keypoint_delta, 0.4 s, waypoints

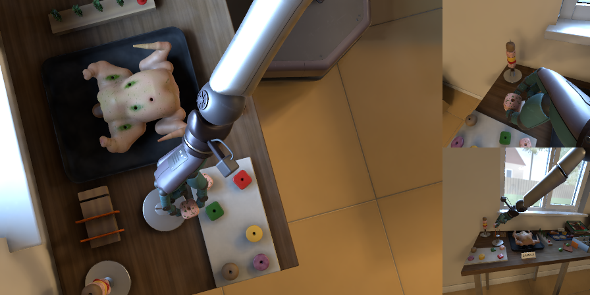R -56 1141 6, 20 80 -57, -94 -1 -34, 15, tips 15 26 124, 16 68 125, 6 44 64, -10 41 57, -21 41 52. Camera 1333, 0 99 10, 100 0 0

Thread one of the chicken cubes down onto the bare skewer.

R450453533473501489501501503t501512497i501489497m500500500r500501499l500501499
